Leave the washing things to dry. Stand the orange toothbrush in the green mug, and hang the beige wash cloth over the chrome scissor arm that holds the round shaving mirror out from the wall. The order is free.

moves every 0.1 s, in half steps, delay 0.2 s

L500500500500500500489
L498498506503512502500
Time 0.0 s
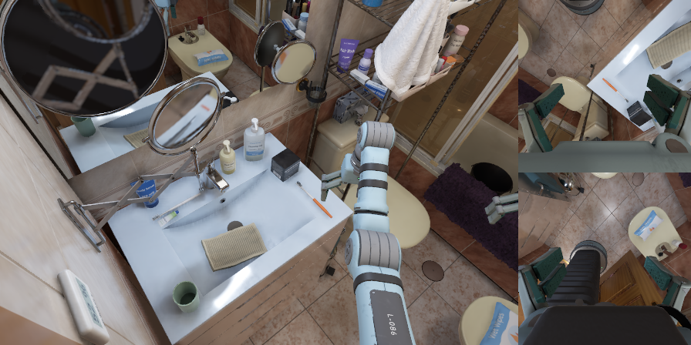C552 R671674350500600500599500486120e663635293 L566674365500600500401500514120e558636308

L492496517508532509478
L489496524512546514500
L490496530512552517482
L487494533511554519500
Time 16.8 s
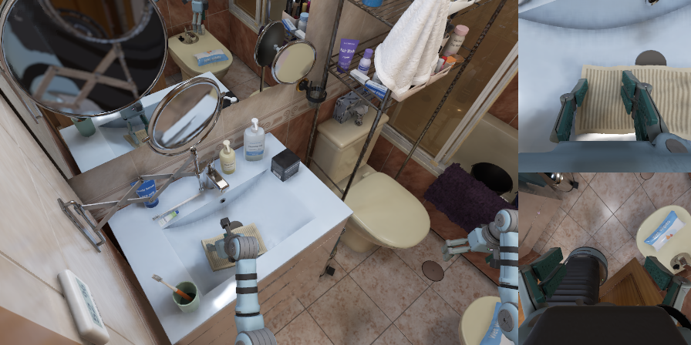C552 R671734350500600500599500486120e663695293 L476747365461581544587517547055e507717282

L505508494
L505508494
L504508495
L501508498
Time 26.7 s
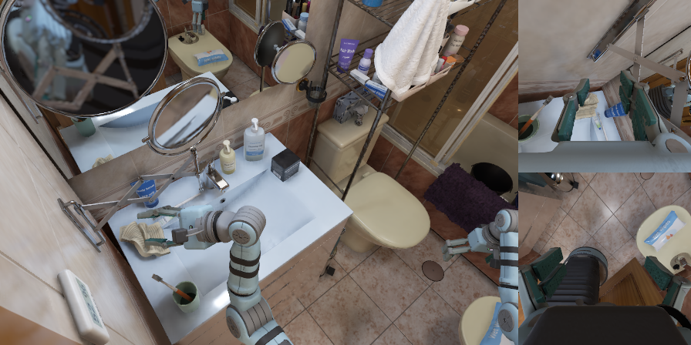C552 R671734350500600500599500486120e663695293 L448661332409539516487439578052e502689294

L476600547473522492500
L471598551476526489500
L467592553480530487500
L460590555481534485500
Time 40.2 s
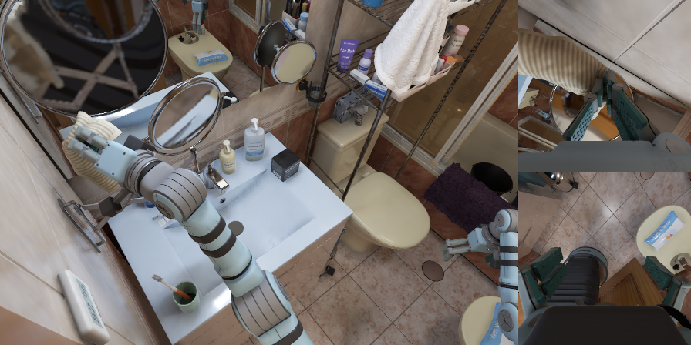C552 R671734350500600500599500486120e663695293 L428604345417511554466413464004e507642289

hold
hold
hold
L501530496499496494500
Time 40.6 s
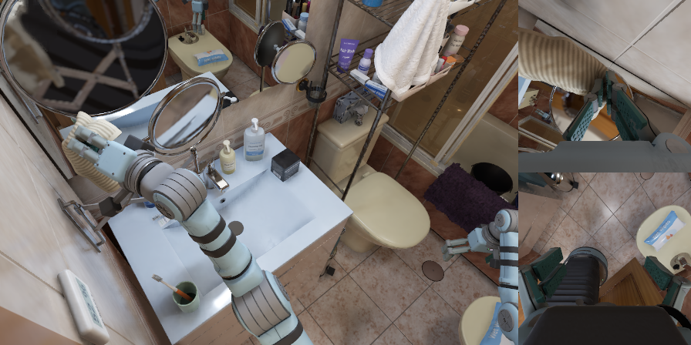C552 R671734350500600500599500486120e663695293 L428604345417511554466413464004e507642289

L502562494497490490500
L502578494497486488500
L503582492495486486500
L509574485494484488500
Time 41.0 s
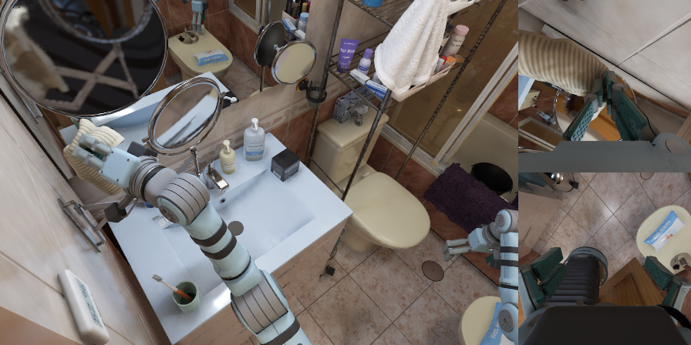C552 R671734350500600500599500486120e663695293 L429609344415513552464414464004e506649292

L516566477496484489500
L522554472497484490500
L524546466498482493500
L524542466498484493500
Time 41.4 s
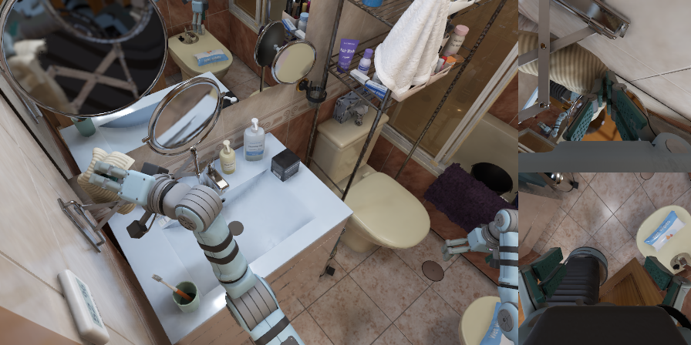C552 R671734350500600500599500486120e663695293 L431625341412520542462416462004e503665295

L526542467499488494500
L522542472500490497500
L518544473
L516546477
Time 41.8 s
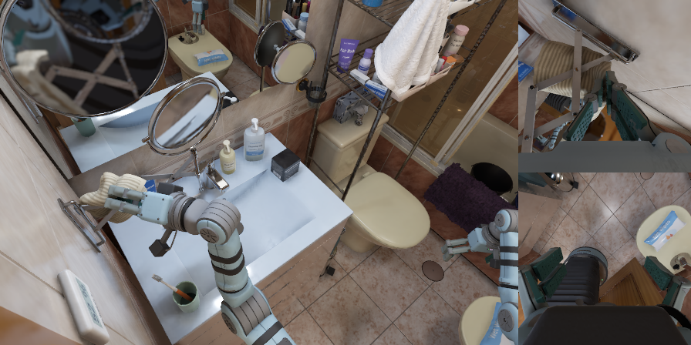C552 R671734350500600500599500486120e663695293 L437635334408523533464416459004e500677293

L514546478
L513542483498498496500
L514536485
L510522490
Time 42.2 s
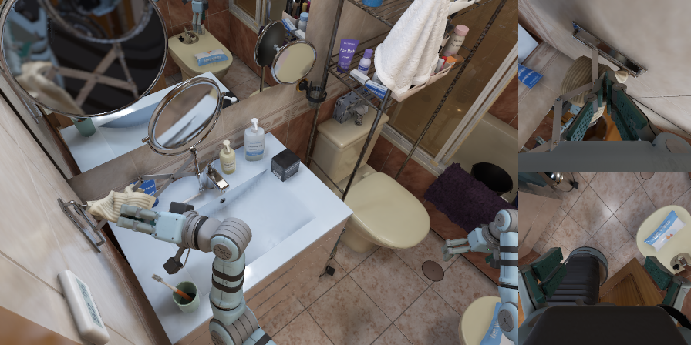C552 R671734350500600500599500486120e663695293 L441644329407522531466416458004e493686286

hold
hold
L500500500
L500500500500500500500
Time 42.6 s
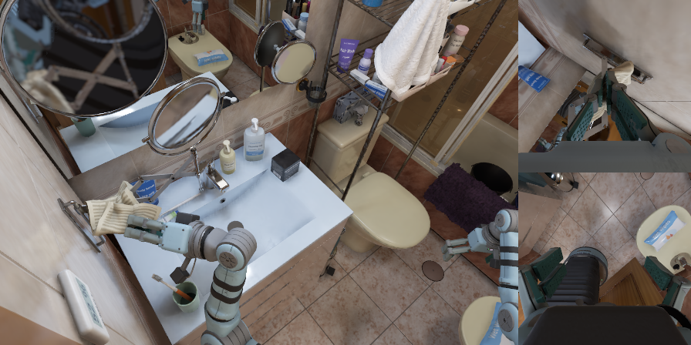C552 R671734350500600500599500486120e663695293 L443649327408524530465416459004e490688282

hold
hold
hold
hold
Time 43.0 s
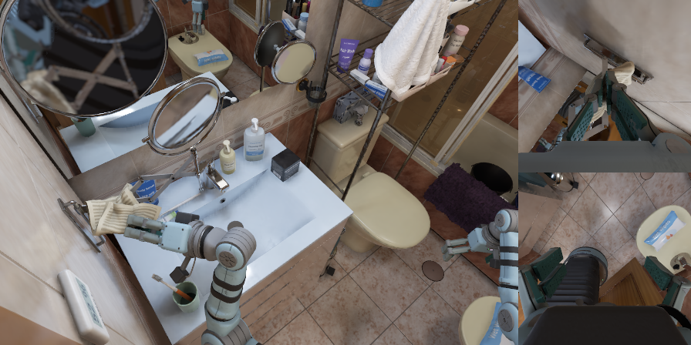C552 R671734350500600500599500486120e663695293 L443649327408524530465416459004e491688282

hold
hold
L495490504
L490478510
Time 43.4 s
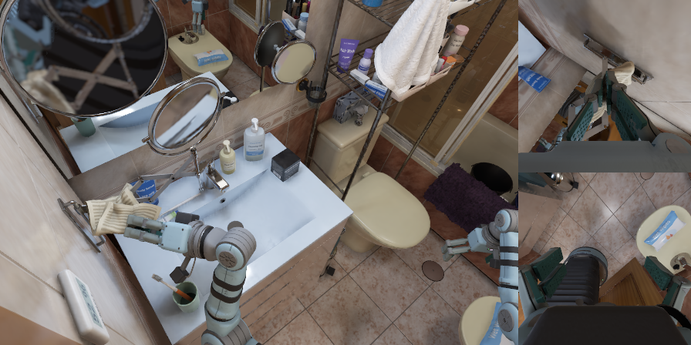C552 R671734350500600500599500486120e663695293 L443649327408524530465416459004e491688282

L489472514
L489470514
L489470514
L492476514
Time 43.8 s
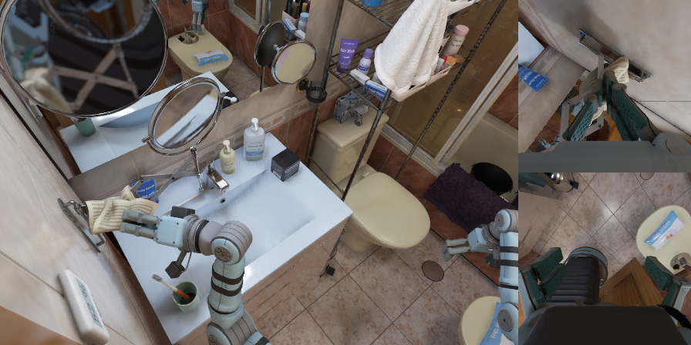C552 R671734350500600500599500486120e663695293 L441645329408525530464416459004e494685286

L498494506
L504512498
L504526495
L502532494
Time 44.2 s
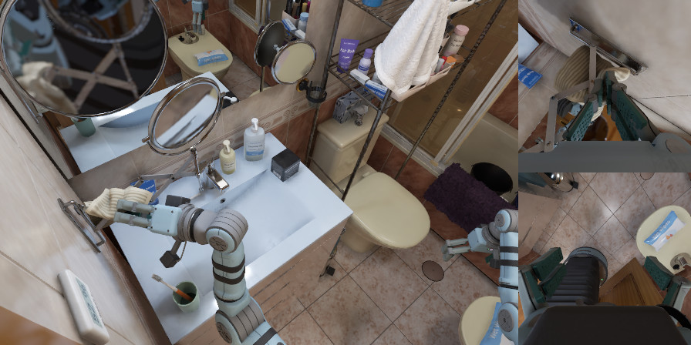C552 R671734350500600500599500486120e663695293 L439641332408524530465416459004e497682290

L500532497
L500528500
L500516500
hold
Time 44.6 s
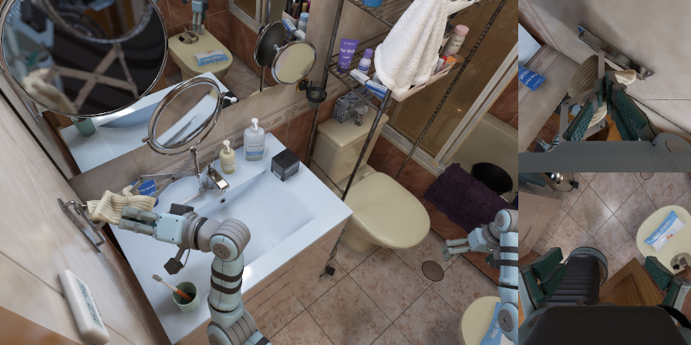C552 R671734350500600500599500486120e663695293 L439648331407523530466416459004e493687285

hold
hold
hold
hold
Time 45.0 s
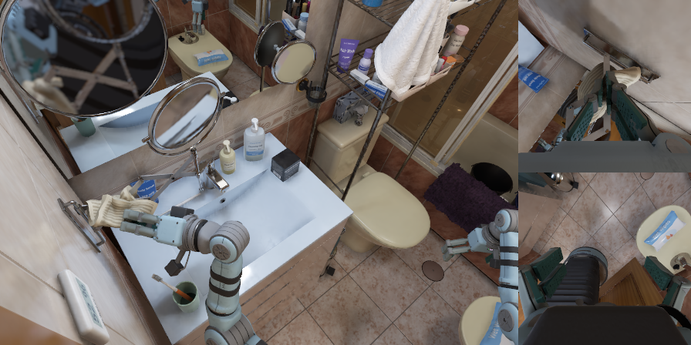C552 R671734350500600500599500486120e663695293 L439650331408524530465416459004e492688284

L499508502
L499516502
L498518503
L498516503501500498534
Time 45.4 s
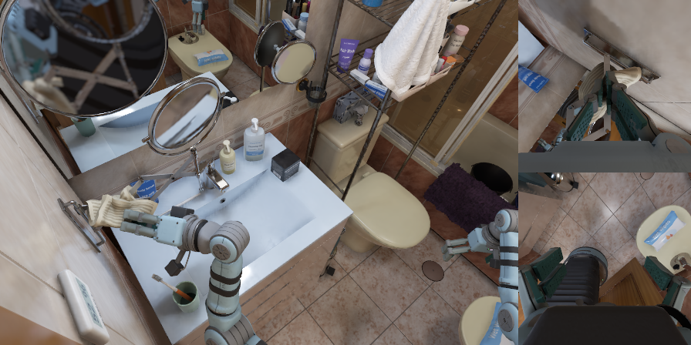C552 R671734350500600500599500486120e663695293 L439650331408524530465416459004e492688283

hold
hold
hold
hold
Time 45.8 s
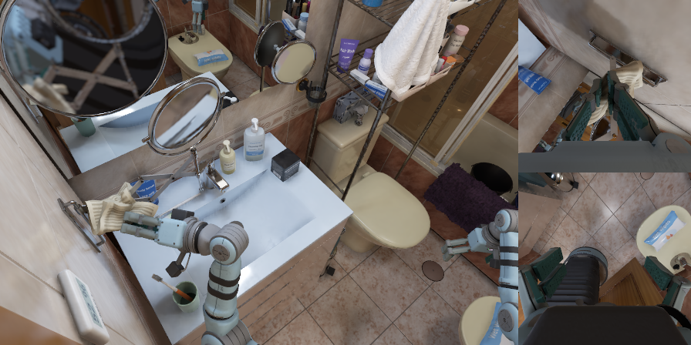C552 R671734350500600500599500486120e663695293 L439653332408524530465416458014e490690281

hold
L503500500499500502500
L521500499492500504500
L541500499484500508500
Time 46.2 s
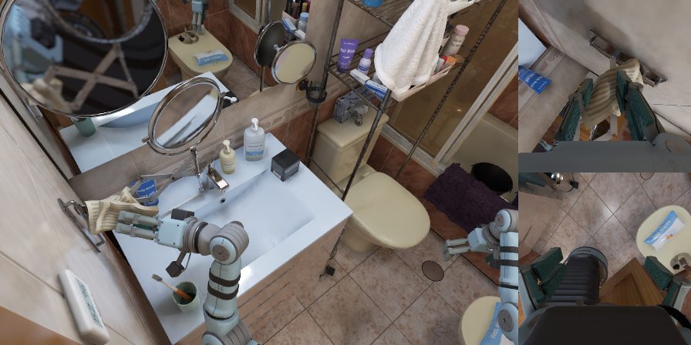C552 R671734350500600500599500486120e663695293 L439653332408524530465416458038e490690281

L554500499479500511500
L558502500476500512500
L561504499474500510500
L562506502471500511500
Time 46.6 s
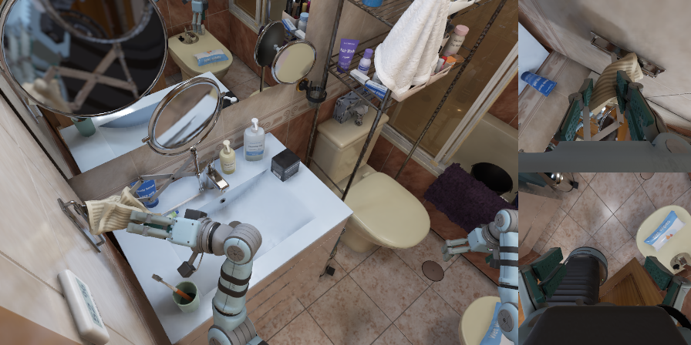C552 R671734350500600500599500486120e663695293 L447654332407522528469411467038e494693285

L560510504471502511500
L561514506469502511500
L559518508467502510500
L561520509467502510500
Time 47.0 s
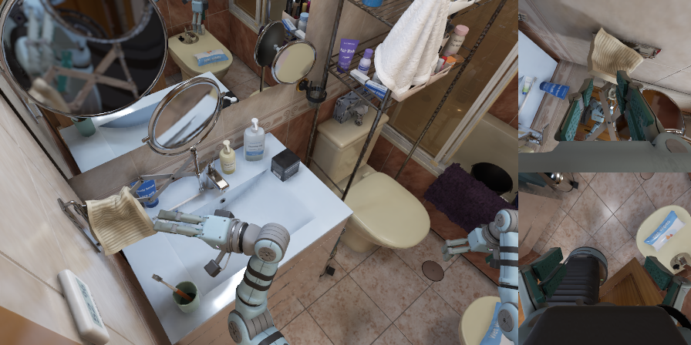C552 R671734350500600500599500486120e663695293 L460655332405519526477404487038e504698293

L558518510467502510500
L554516509468502508500
L549516508471502508500
L545516507474502508500
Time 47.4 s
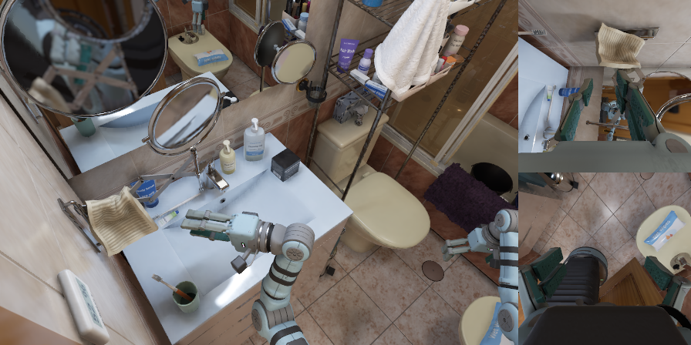C552 R671734350500600500599500486120e663695293 L473659334405518524484402511038e518704299

L528508504484502505500
hold
L498500499
hold
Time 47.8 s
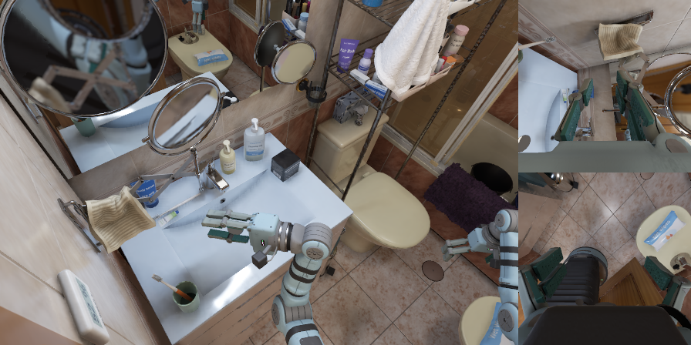C552 R671734350500600500599500486120e663695293 L482662335404517522490405528038e529708302

hold
hold
hold
hold
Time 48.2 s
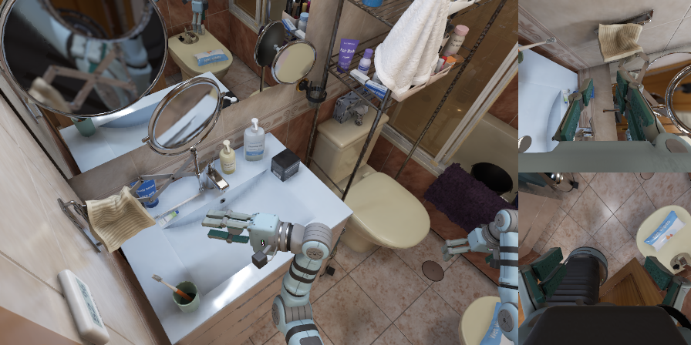C552 R671734350500600500599500486120e663695293 L482662335404517522490405529038e529708301

hold
hold
hold
hold
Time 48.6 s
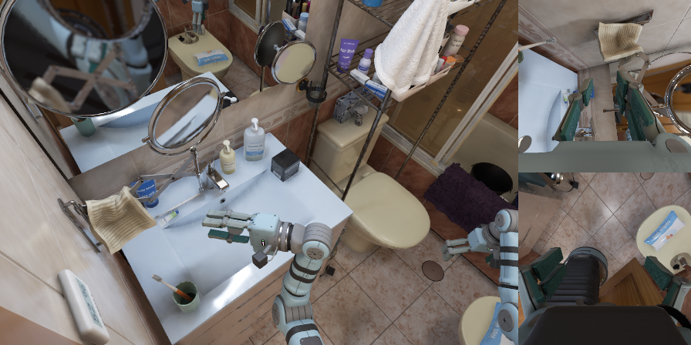C552 R671734350500600500599500486120e663695293 L482662335404517522490405529038e529708301

hold
hold
hold
hold
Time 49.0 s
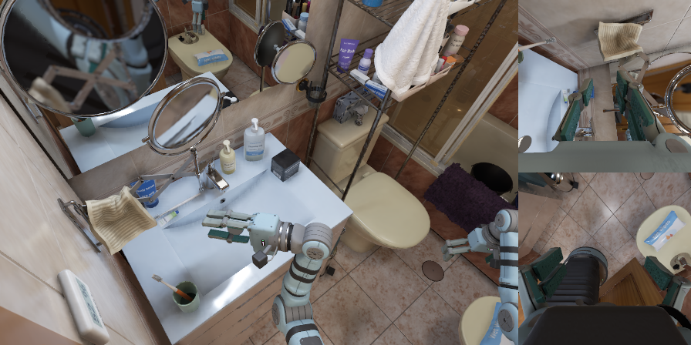C552 R671734350500600500599500486120e663695293 L482662335404517522490405529038e529708301

hold
hold
hold
hold
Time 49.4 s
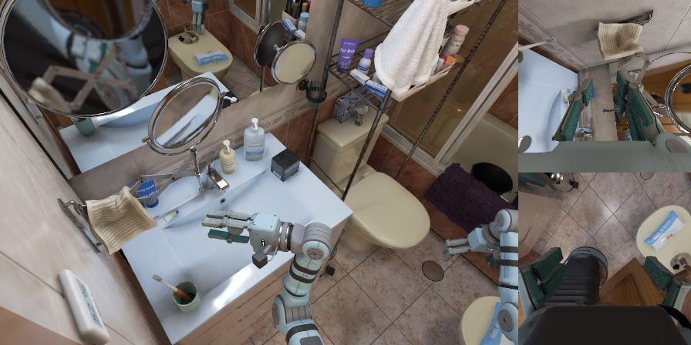C552 R671734350500600500599500486120e663695293 L482662335404517522490405529038e529708301

hold
hold
hold
hold
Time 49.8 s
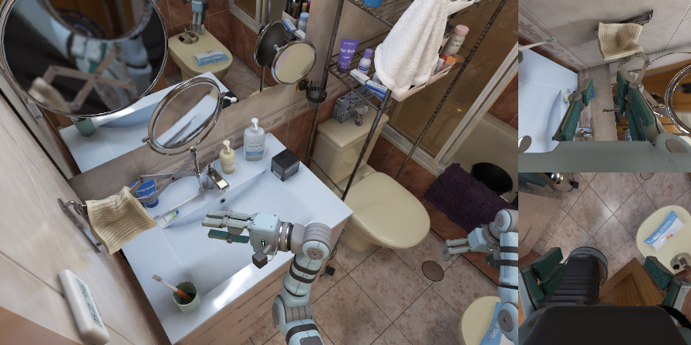C552 R671734350500600500599500486120e663695293 L482662335404517522490405529038e529708301

hold
hold
hold
hold
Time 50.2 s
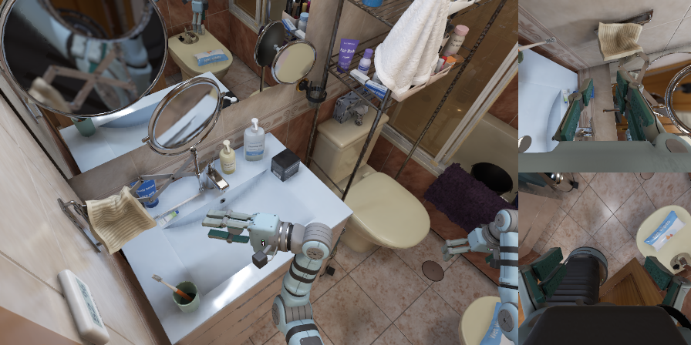C552 R671734350500600500599500486120e663695293 L482662335404517522490405529038e529708301

done
